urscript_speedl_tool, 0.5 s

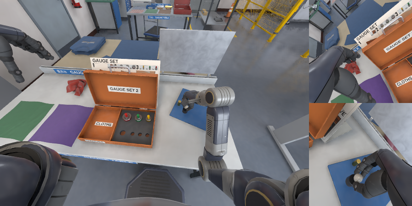R 176 478 347, 0 100 1, -22 -1 98, 13, tips 15 31 124, 24 60 126, 6 59 125, -10 43 55, -22 42 51. L -367 193 294, 0 100 0, -9 0 -100, 96, tips 15 12 123, 21 -106 124, 4 -106 125, -13 -107 122, -28 -104 102. Base. Head 5 52. Camera 606, 0 79 61, 100 0 0

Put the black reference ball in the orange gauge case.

speedl(in_tool([0.170, -0.084, 0.005, 0.00, 0.00, -0.06]), a=5) # right
rq_move(255) # right
set_thumb([0.000, 0.000, 0.000]) # right
set_index([0.000, 0.000, 0.000]) # right
set_middle([0.000, 0.000, 0.000]) # right
set_ring([0.000, 0.000, 0.000]) # right
set_little([0.000, 0.000, 0.000]) # right
speedl(in_tool([0.000, 0.000, 0.000, 0.00, 0.00, 0.00]), a=5) # left
rq_move(0) # left
set_thumb([0.000, 0.000, 0.000]) # left
set_index([0.000, 0.000, 0.000]) # left
set_middle([0.000, 0.000, 0.000]) # left
set_ring([0.000, 0.000, 0.000]) # left
set_little([0.000, 0.000, 0.000]) # left
set_base([0.000, 0.000, 0.000])
set_head([0.00, 0.00])
